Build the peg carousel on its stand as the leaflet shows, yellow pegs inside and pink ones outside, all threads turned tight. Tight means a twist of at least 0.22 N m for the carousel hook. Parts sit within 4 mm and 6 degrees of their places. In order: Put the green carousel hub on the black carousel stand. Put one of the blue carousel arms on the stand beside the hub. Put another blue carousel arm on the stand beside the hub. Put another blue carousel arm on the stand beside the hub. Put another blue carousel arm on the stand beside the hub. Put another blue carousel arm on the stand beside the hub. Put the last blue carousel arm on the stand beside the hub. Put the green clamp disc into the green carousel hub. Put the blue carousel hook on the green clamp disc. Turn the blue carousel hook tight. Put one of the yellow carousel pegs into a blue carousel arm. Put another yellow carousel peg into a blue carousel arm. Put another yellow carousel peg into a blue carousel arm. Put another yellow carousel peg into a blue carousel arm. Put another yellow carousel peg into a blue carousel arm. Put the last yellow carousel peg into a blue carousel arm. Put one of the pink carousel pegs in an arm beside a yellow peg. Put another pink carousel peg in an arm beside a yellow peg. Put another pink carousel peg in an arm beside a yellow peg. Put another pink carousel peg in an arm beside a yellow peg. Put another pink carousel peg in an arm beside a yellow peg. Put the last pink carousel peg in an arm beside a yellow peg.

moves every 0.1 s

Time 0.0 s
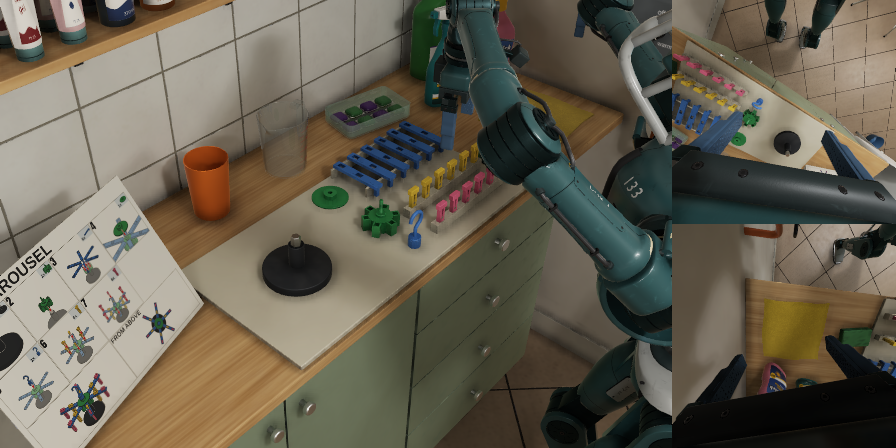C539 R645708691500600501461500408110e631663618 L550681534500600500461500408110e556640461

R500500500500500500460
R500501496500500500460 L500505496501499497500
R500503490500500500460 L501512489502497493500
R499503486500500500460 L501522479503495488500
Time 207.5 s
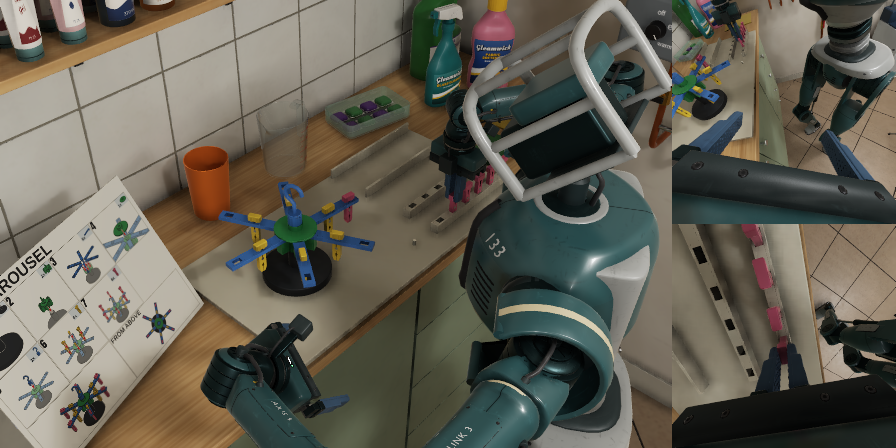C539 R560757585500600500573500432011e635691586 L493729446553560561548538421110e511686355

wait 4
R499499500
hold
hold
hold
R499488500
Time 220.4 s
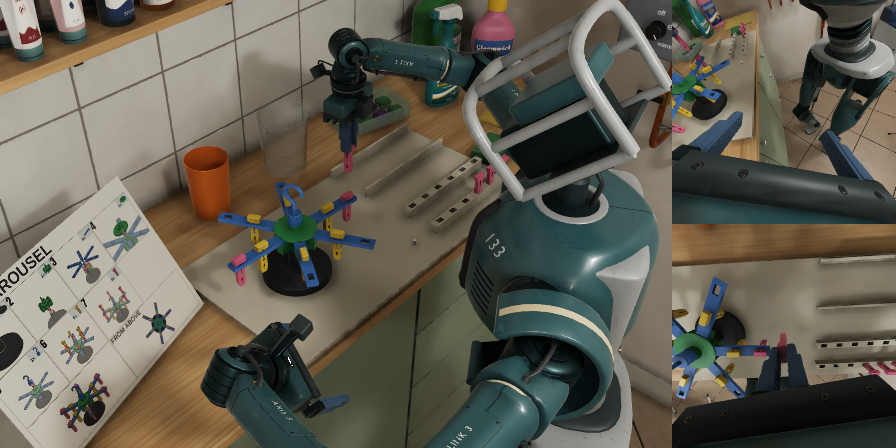C539 R501723581501600500559500581011e570692600 L493729446553560561548538421110e511686355

R443501490501537501500
R443502490501536501500e449491478
R446503491501534501500e456489476
R461507494501525501500
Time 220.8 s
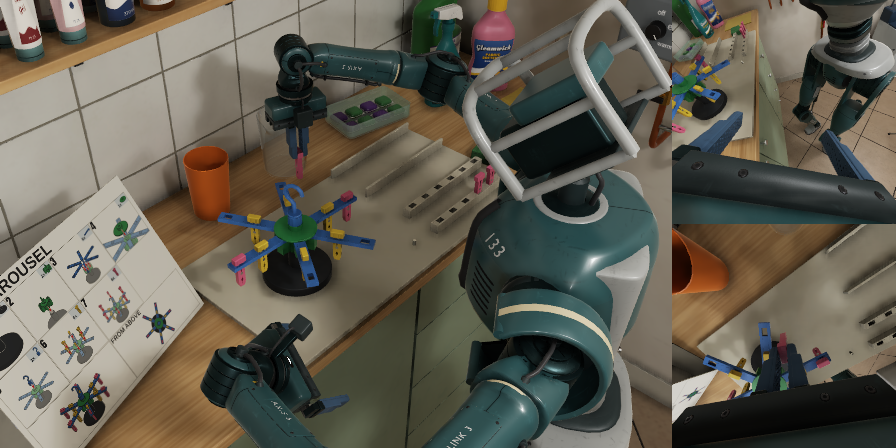C539 R476724576501600500592499539011e548688590 L493729446553560561548538421110e511686355

R475511497500516501500
R489508500500508501500
hold
R500501500
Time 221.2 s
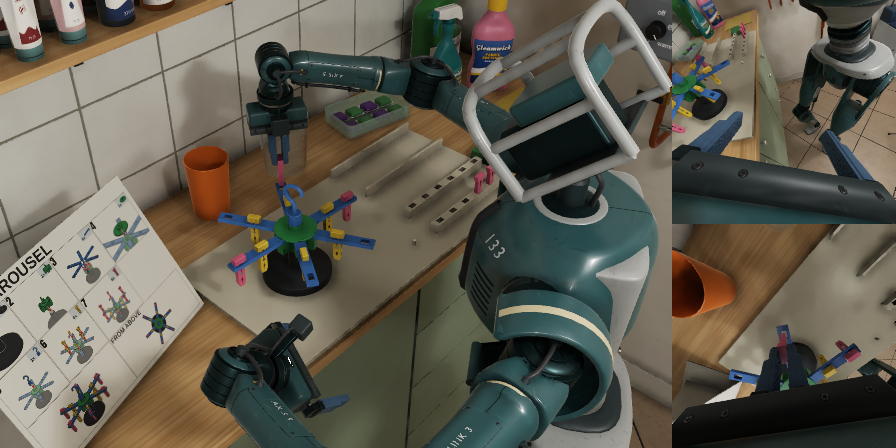C539 R470727575500600500597500524011e542689587 L493729446553560561548538421110e511686355

hold
hold
hold
R501501499499499501500
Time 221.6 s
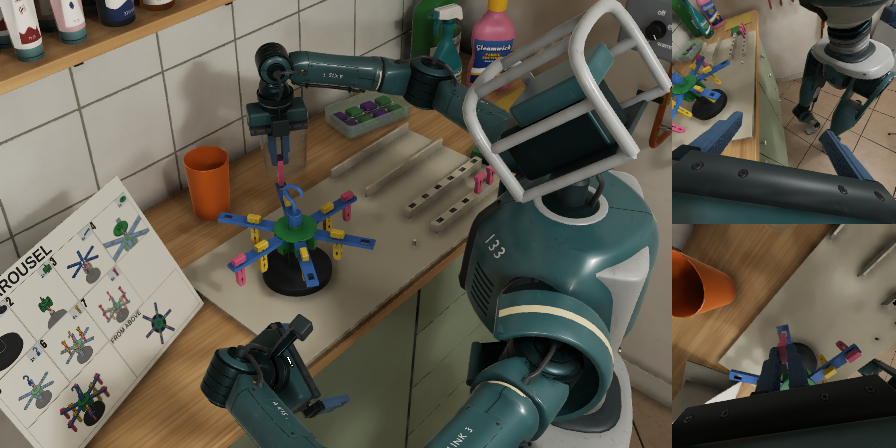C539 R470727575500600500597500525011e542689587 L493729446553560561548538421110e511686355

R501502498499499502500
R501504499
R501507500
R500512500
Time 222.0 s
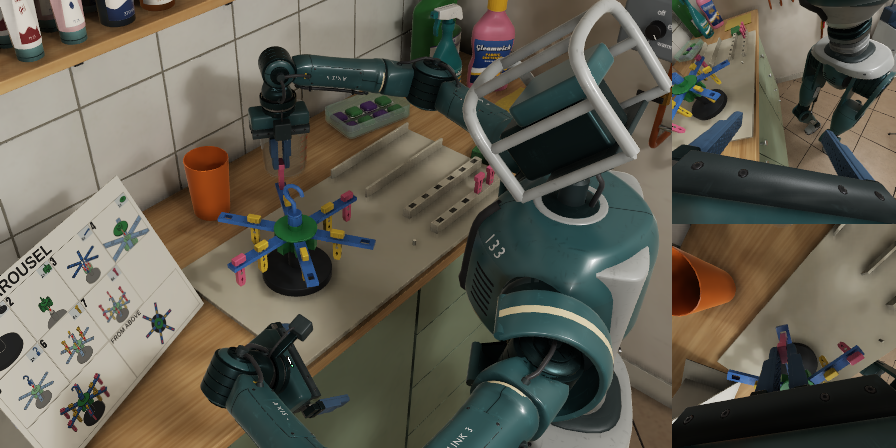C539 R470729574498600499597502525011e544690588 L493729446553560561548538421110e511686355

R499514500
R500510500
hold
hold
hold
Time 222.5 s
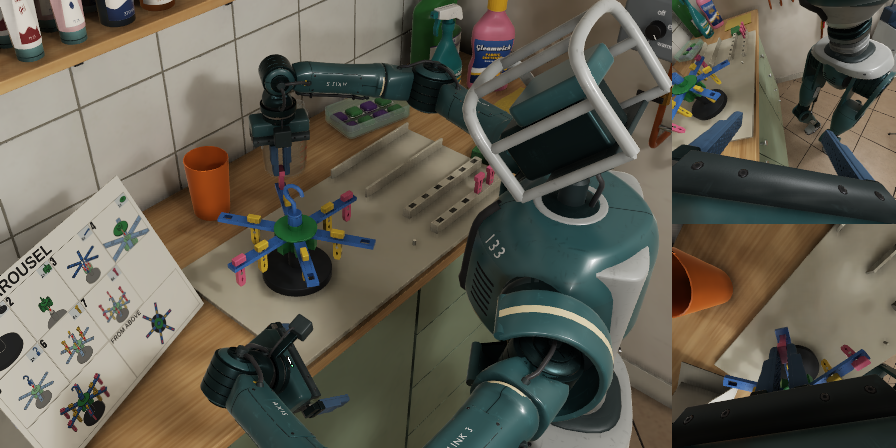C539 R470733574498600499597502525011e544692588 L493729446553560561548538421110e511686355

R500504500
R500509500
R500513500
R499515500
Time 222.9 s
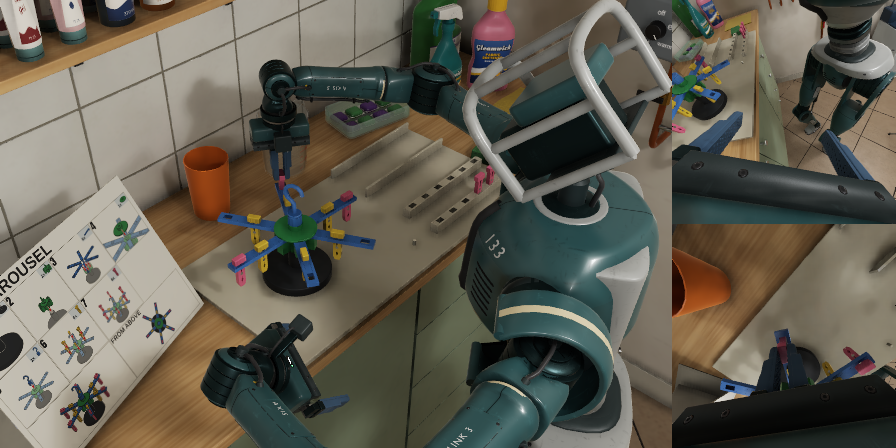C539 R470736574499600499597502525011e544693588 L493729446553560561548538421110e511686355

R499514500
R500512500
R500509500
R500506500
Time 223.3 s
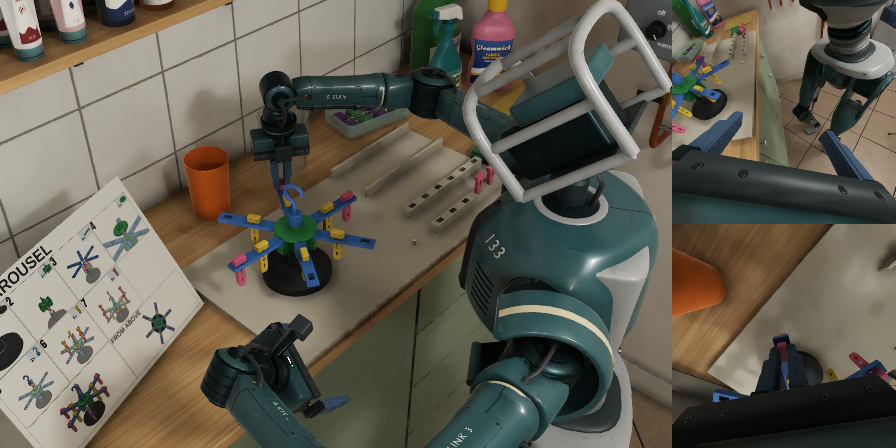C539 R470742574499600499597502525011e545695589 L493729446553560561548538421110e511686355

hold
hold
hold
R500500499499500500518
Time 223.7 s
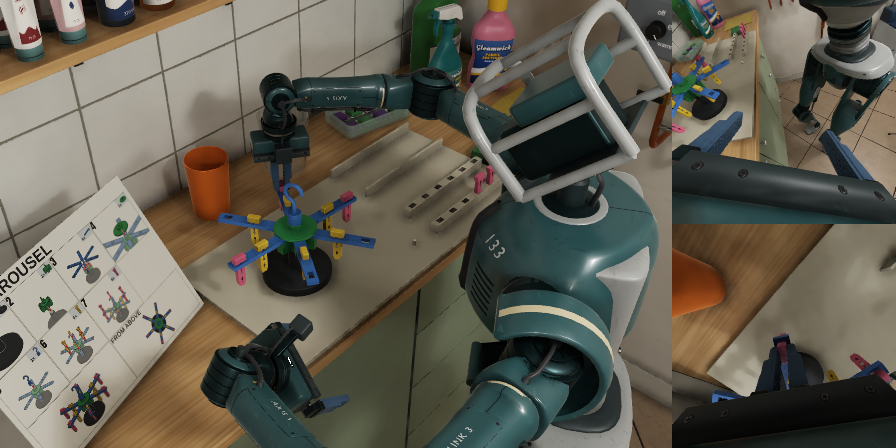C539 R470742574498600499597502525011e545696589 L493729446553560561548538421110e511686355

hold
R500500500500500500500
hold
hold
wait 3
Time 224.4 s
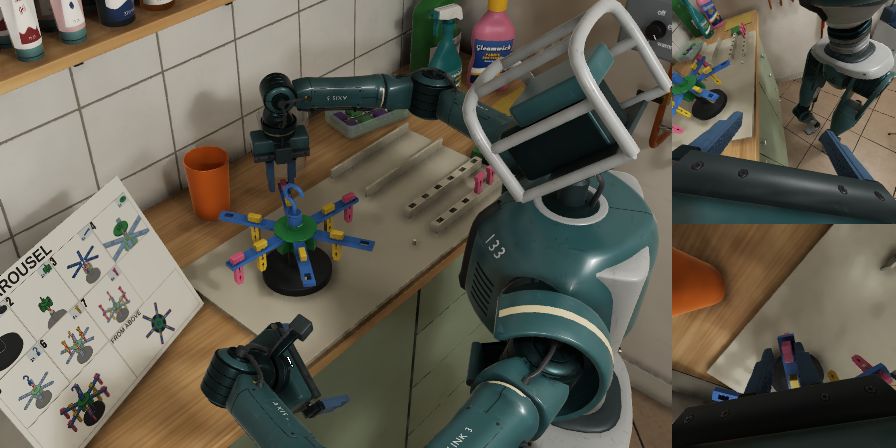C539 R470742574498600499597502525029e545696589 L493729446553560561548538421110e511686355

R501490500
R504479501500498500500
R518476505500489500500
R535481509500479500500
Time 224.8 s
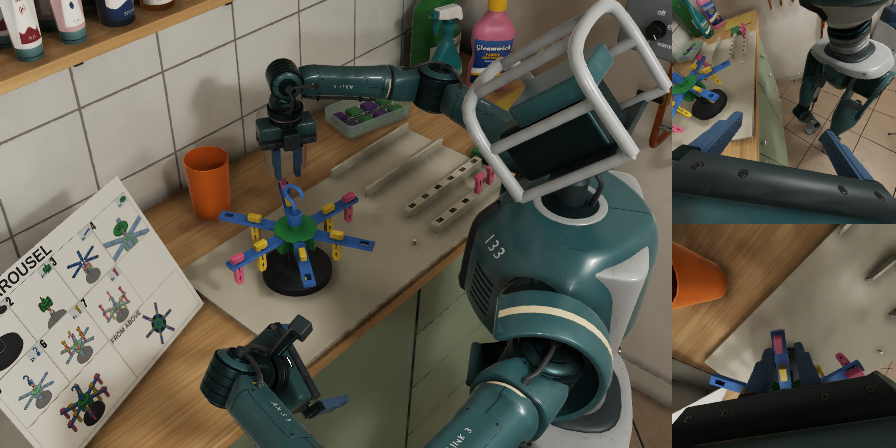C539 R473735575499600499595502532029e547693590 L493729446553560561548538421110e511686355

R548489512500473500500
R552496513500470500500
R555499514500468499500
R555500514500468499500
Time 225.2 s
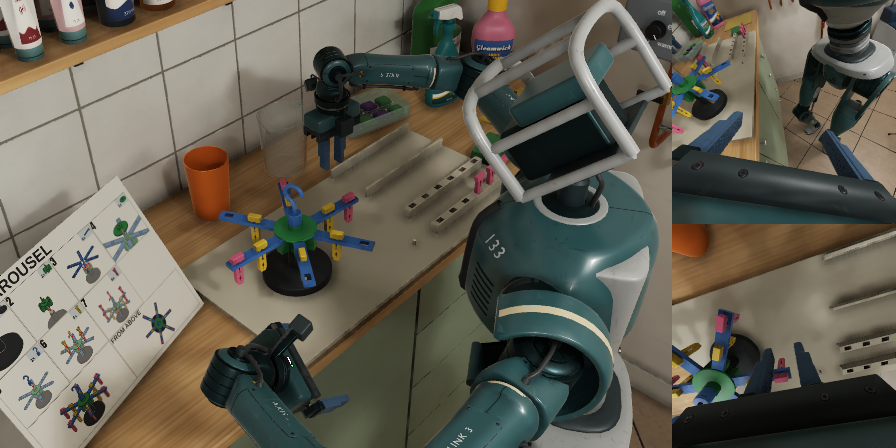C539 R499732582499600499567502574029e568693599 L493729446553560561548538421110e511686355

R555501514500468499500
R556501514500468499500
R555502514500468499500
R554504514500468499500
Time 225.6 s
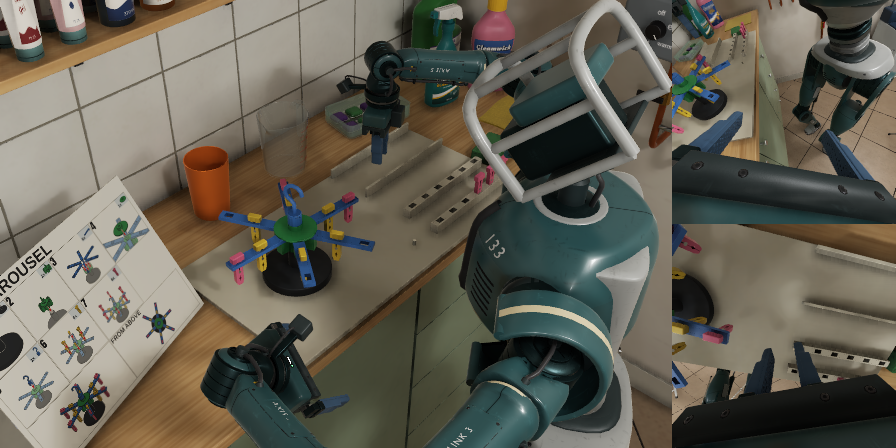C539 R523733588499600500524501597029e593693602 L493729446553560561548538421110e511686355

R554507514500469499500
R554510514500469499500
R553512513499469500500
R553513513499469500500e555497476
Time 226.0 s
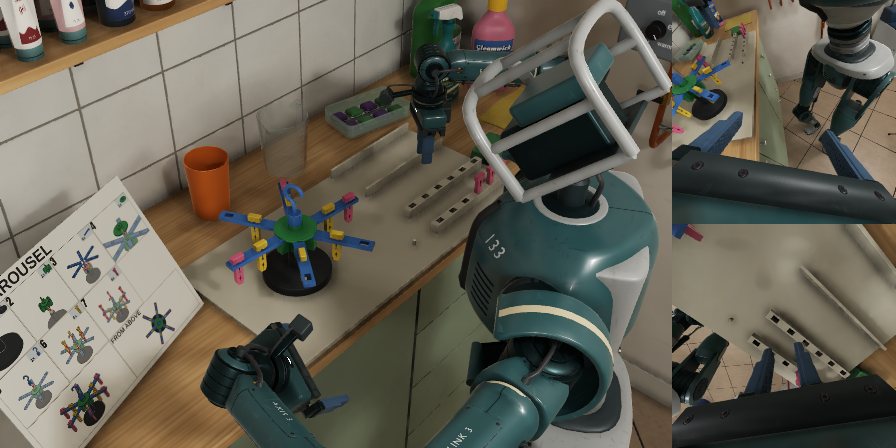C539 R547738595500600499476501597029e619690596 L493729446553560561548538421110e511686355

R553514513500469500500e551500472
R551514513500470500500e547499469
R549516513500471499500e540498469
R545518512501473499500e533499470
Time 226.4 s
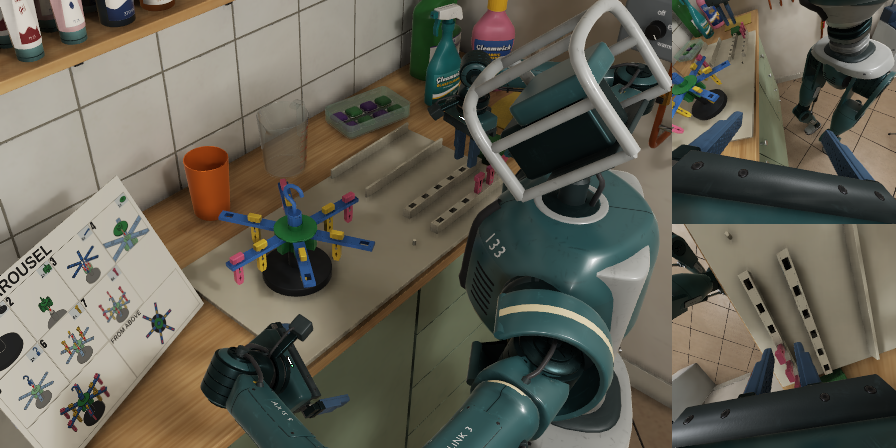C539 R569745600500600500436500577029e640690582 L493729446553560561548538421110e511686355

R532518508500481500500e522500478
R517517504500490500500
R506511502
R501504500500499499500
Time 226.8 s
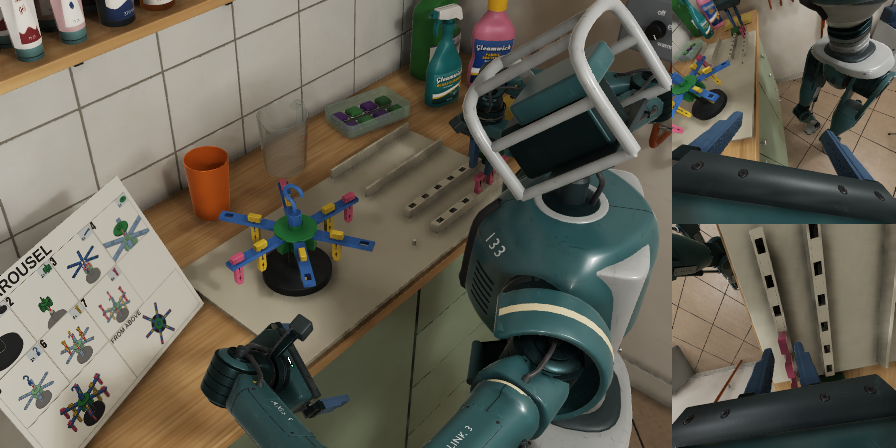C539 R576751602500600500426500568029e647690576 L493729446553560561548538421110e511686355

R500500500
hold
R500501500
R501506500500501500500
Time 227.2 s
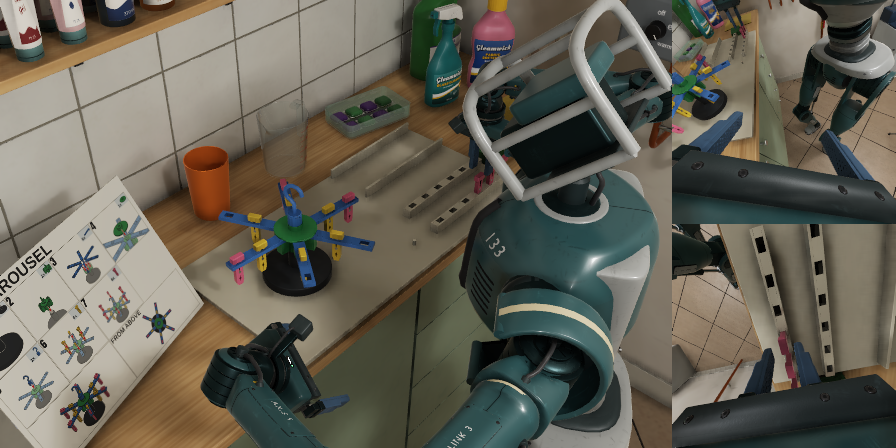C539 R576751602500600500426501567029e647690576 L493729446553560561548538421110e511686355

R501512501
R501514501
R501512500
R500507499
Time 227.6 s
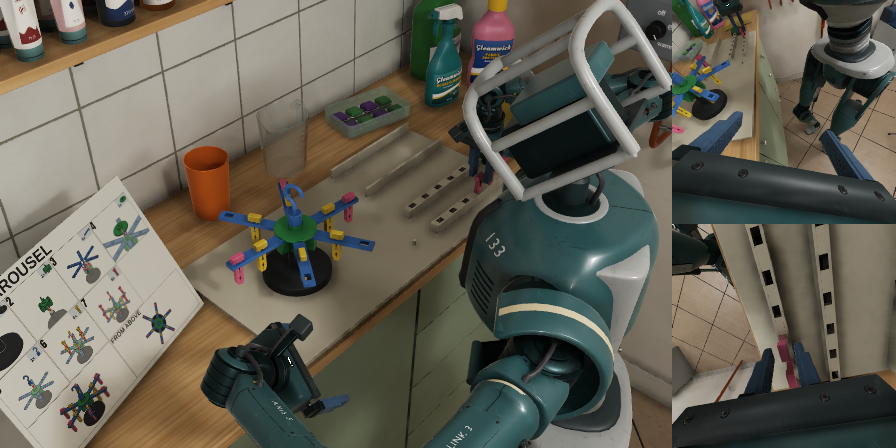C539 R577757602500600499427501568029e646690576 L493729446553560561548538421110e511686355

R500502500
R500501500
R500500500500501500471
hold
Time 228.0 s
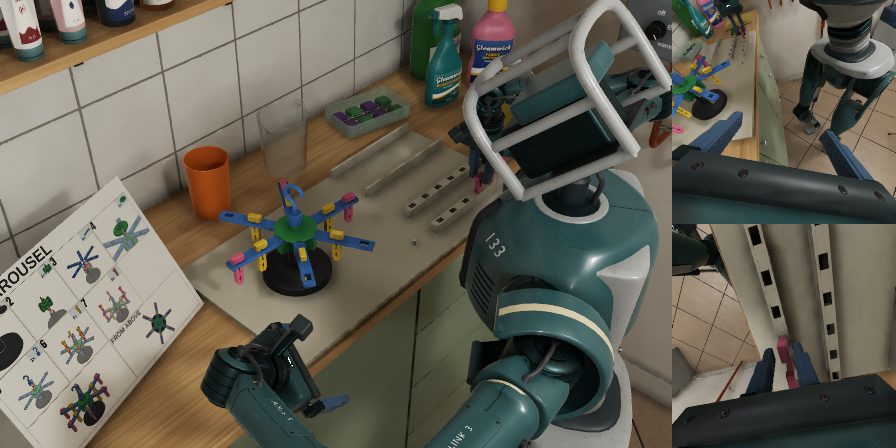C539 R576757602500600500427500569022e646689576 L493729446553560561548538421110e511686355

hold
hold
hold
hold
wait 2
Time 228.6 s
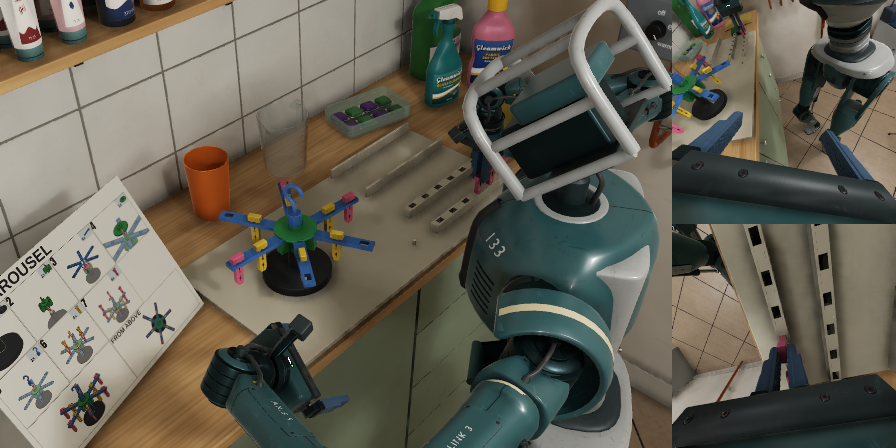C539 R576757602500600500427501569011e646689576 L493729446553560561548538421110e511686355

R500488500e502502498
R498475498500499500500e502502498
R488468488500496500500e496499504
R477468477500493500500e489501512
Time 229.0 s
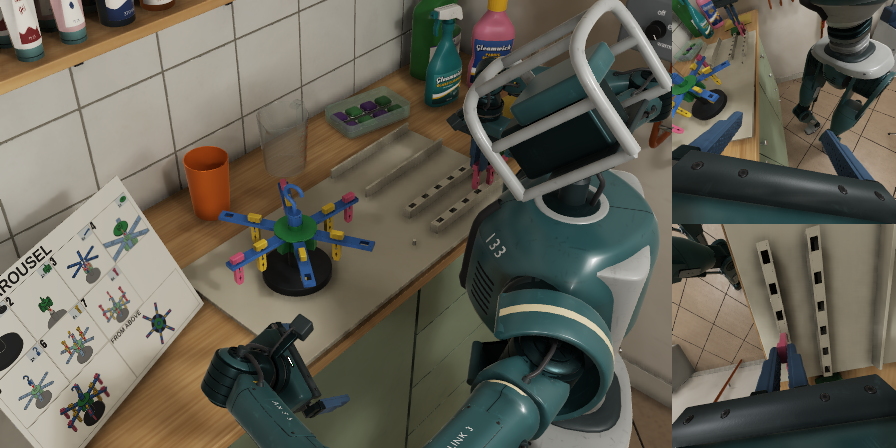C539 R573746599500600500424500565011e646690576 L493729446553560561548538421110e511686355

R468471468500490500500
R462474463500489500500
R461476460499489500500
R461476460499488500500
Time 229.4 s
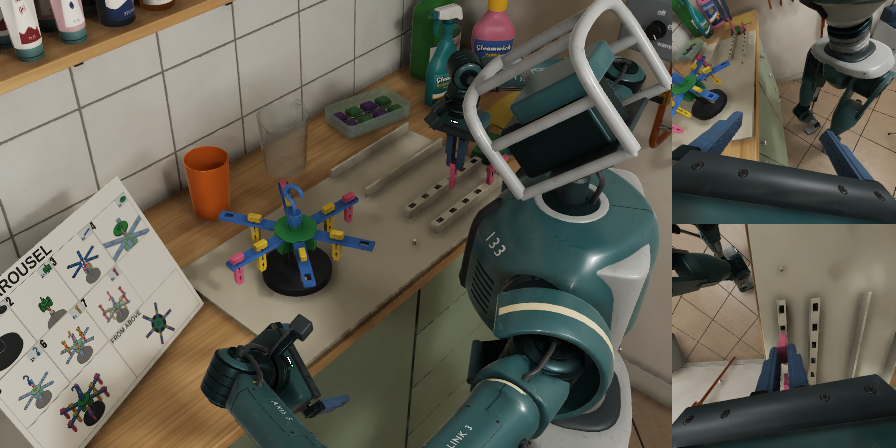C539 R557734582500600500414500552011e634690587 L493729446553560561548538421110e511685355

R460477460499488500500e443504532
R459478459499488500500e434505530
R459482459499488500500
R458487458500488500500
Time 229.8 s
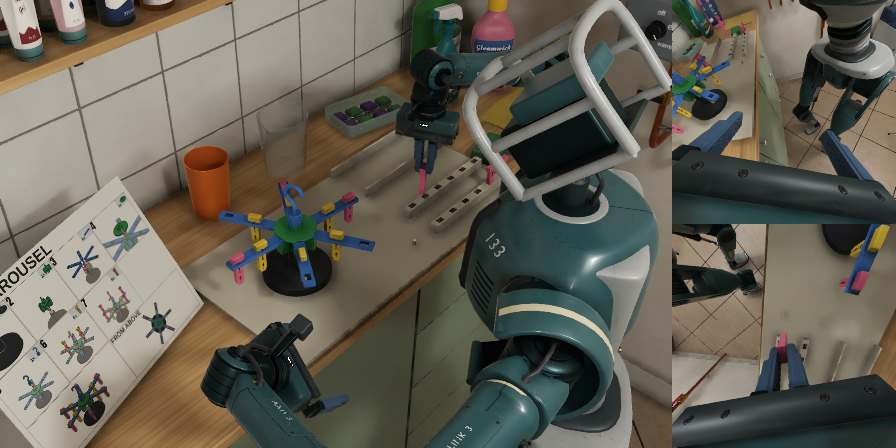C539 R539725564501600500406501535011e605691600 L493729446553560561548538421110e511686355

R458492458500488500500
R457496456499487500500
R458499456499487501500
R457500456500487501500e432494483
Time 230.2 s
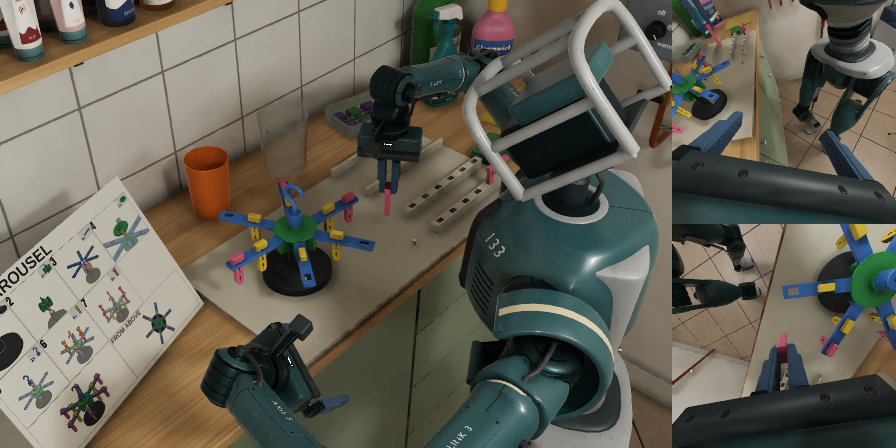C539 R520723544501600500401501516011e571691600 L493729446553560561548538421110e511686355

R457500456500487501500e439487478 Le500498500
R457500457499487501500e444488473
R457500457499486500500e449484469
R457500457500486500500e453486466
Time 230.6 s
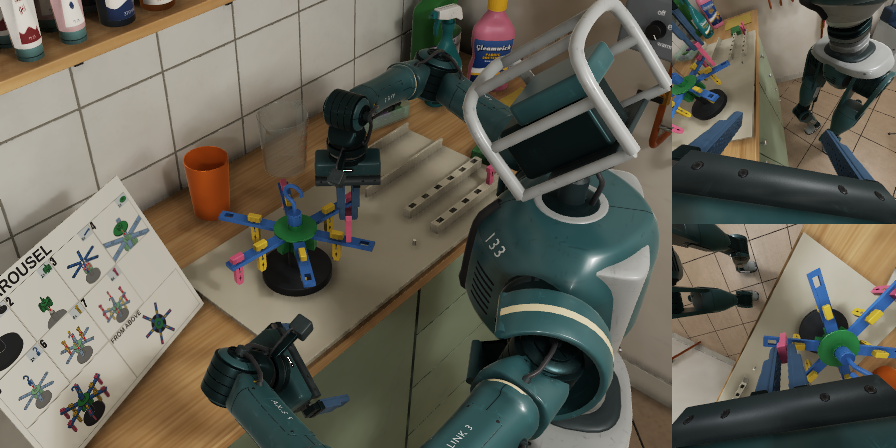C539 R502723525502600500400502495011e544685588 L493729446553560561548538421110e511685355

R457501458500487501500e457492463
R460503460499488501500
R470507471499491501500
R481511483500495501500
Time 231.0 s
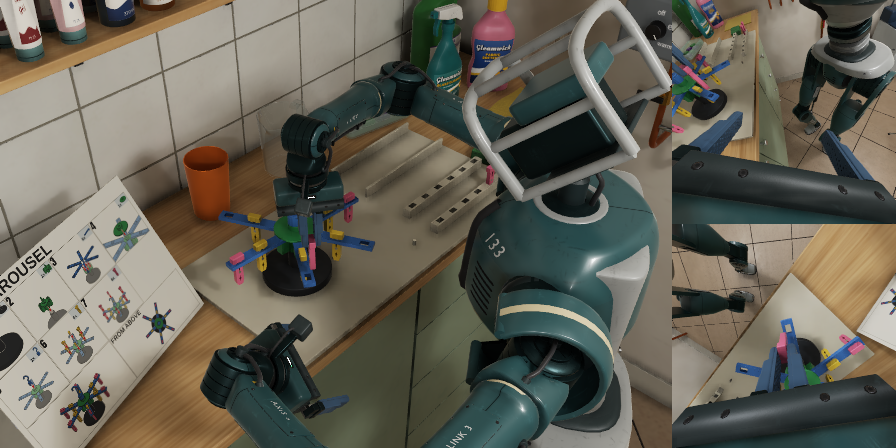C539 R487725509502600500402502480011e528683572 L493729446553560561548538421110e511685355

R491509493500497501500
R497503498
hold
hold
R500501501500501500500
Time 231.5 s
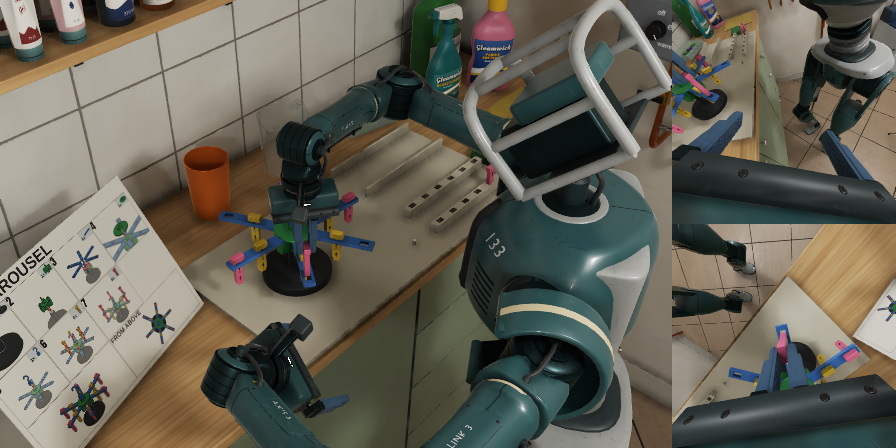C539 R485727508501600500402501478011e526684570 L493729446553560561548538421110e511685355

R501502502501501500500
R501505501
R500508500
R500512500
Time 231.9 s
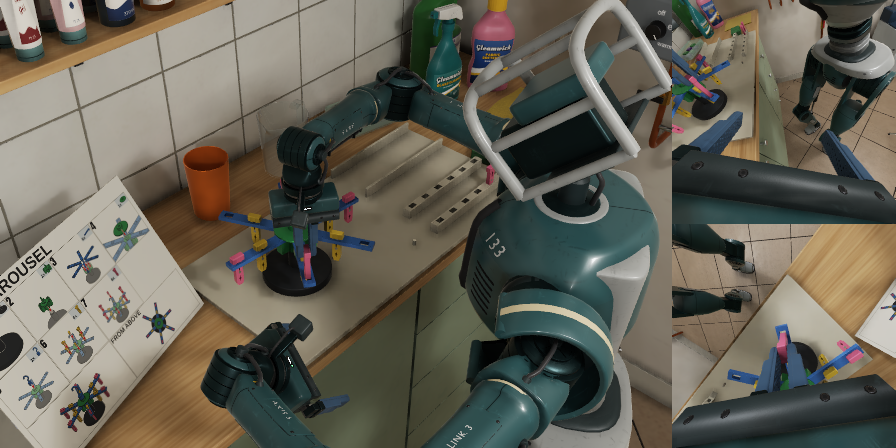C539 R485729508501600501402501479011e526685570 L493729446553560561548538421110e511685355

R500514501
R500509501
R500503500
hold
hold
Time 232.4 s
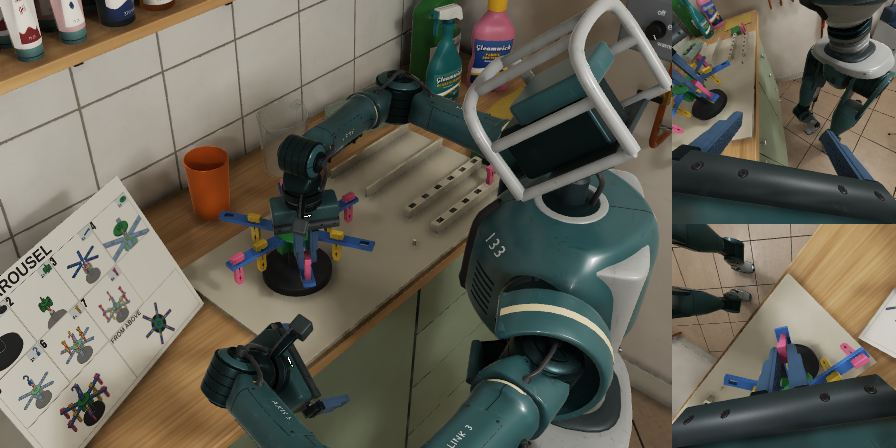C539 R486733508501600501402501479011e526687571 L493729446553560561548538421110e511685355

R502504500500499500500
R504509501500497500500
R505513502500496500500
R505516502500496500500
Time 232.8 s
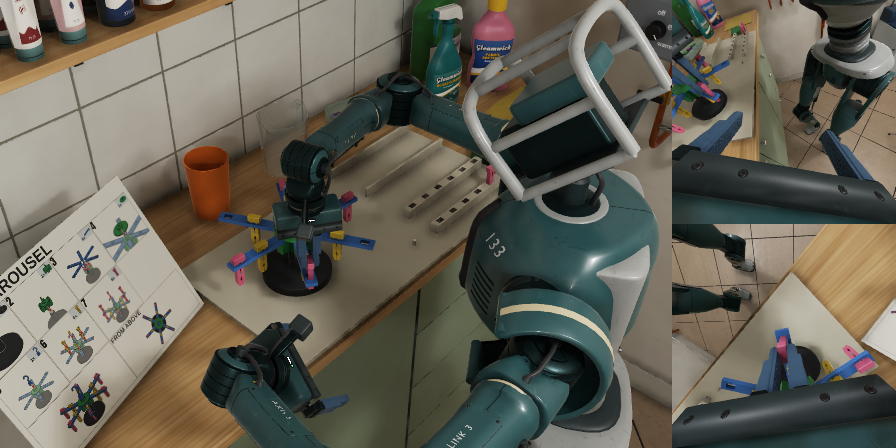C539 R487736509501600501403501475011e527689572 L493729446553560561548538421110e511685355

R505515501500496500500
R504511501500496500500
R503508501
R501506501
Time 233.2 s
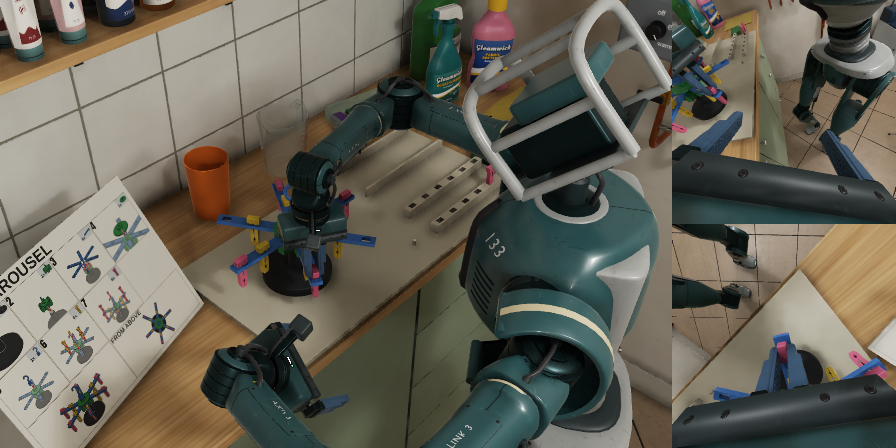C539 R489741509501600501404501470011e528692573 L493729446553560561548538421110e511685355

R500503500
hold
hold
R500500500500500500518
hold
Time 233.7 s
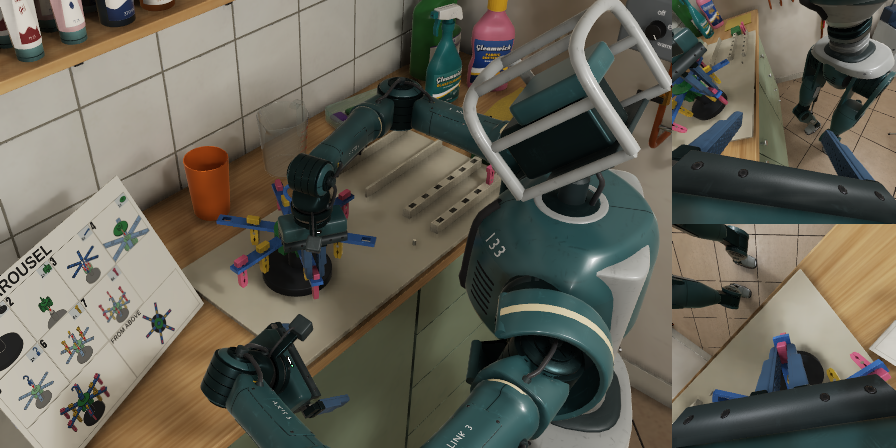C539 R489742509501600501404501470013e528692573 L493729446553560561548538421110e511685355

hold
hold
hold
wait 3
R500489500
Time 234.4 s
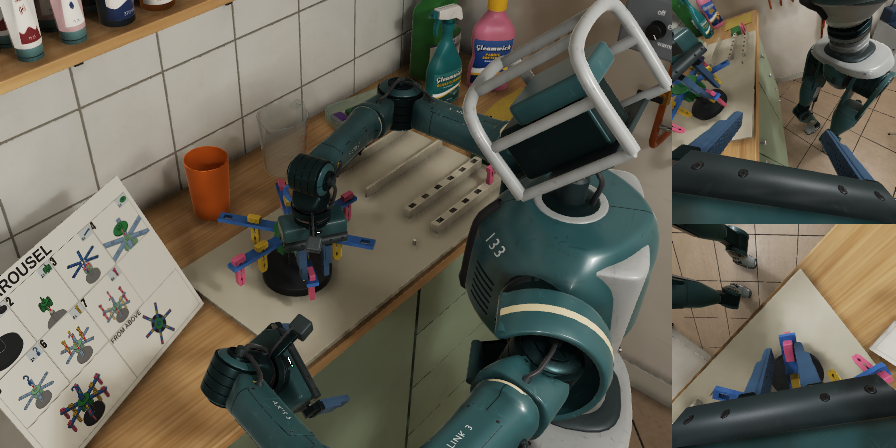C539 R489742509501600501404501470029e528692573 L493729446553560561548538421110e511685355

R503478503500501500500
R514477515500505500500
R527481528500508500500
R535489537500510500500
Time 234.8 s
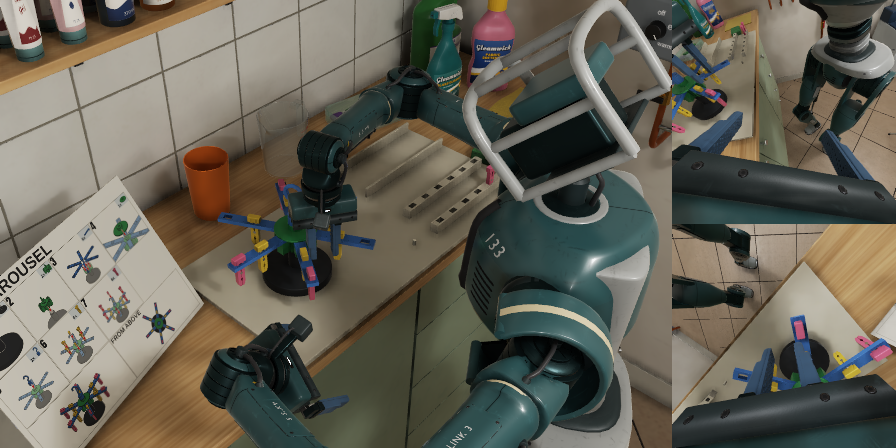C539 R495733516500600501403501477029e534688579 L493729446553560561548538421110e511685355

R539496541500512500500
R539500541500513499500e549499534
R540501541500513499500
R541501543500512500500
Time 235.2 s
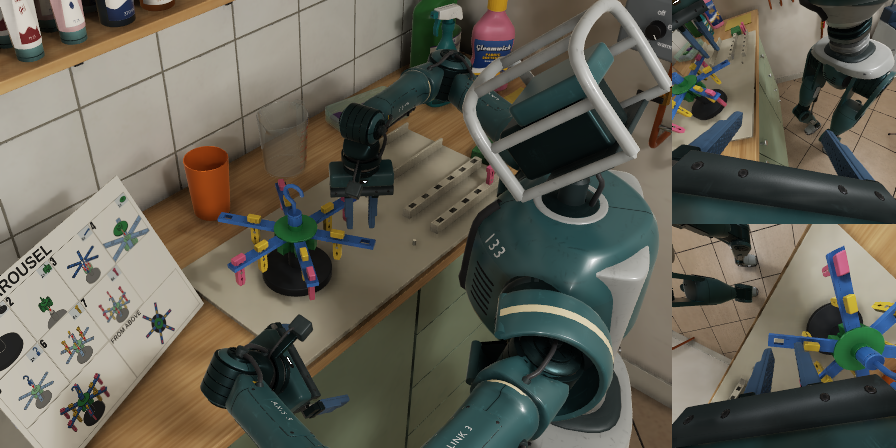C539 R512732534500600501400500496029e555688595 L493729446553559561548538421110e511685355

R541500543500512499500
R540500542500512499500
R539501542500512499500
R540502542500513500500
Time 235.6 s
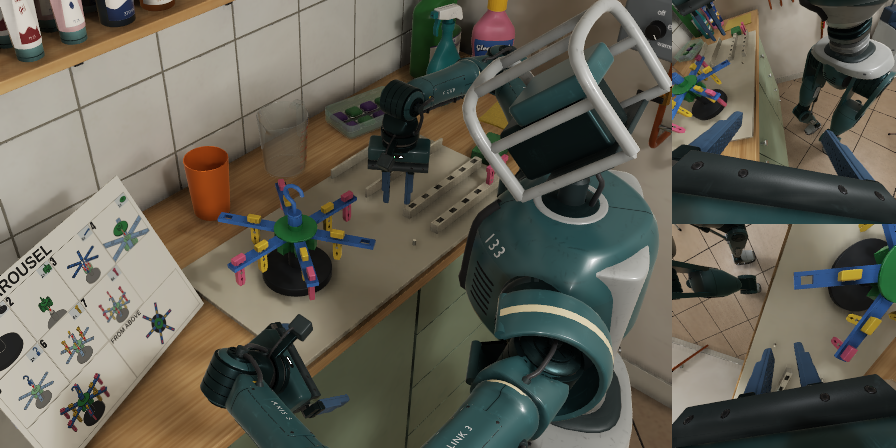C539 R529732553500600500401500514029e585691602 L493729446553560561548538421110e511685355

R541503542500513500500
R540505541500512499500
R539507541501512499500
R539509541501512500500e561506475 Le500499500
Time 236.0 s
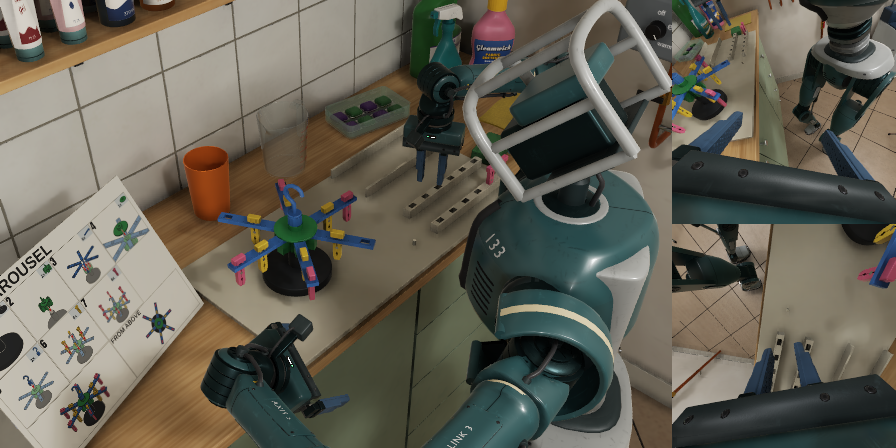C539 R545734569500600499405500531029e617692597 L493729446553560561548538421110e511685355

R539511541500512500500e555507471
R539512541500512499500e545504471
R538512540501512499500e537502472
R538511541501512500500e532502472
